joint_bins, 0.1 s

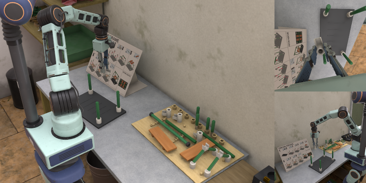R joints -75 35 -48 94 27 64 85, 413 336 1075, 0 -1 -100, -90 -43 0, 25. Torso joints 425. Base. Camera -367 -1116 2012, 47 68 -56, 82 -57 -1

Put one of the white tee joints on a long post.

123 134 128 120 132 131 148 0 128 128 128 128
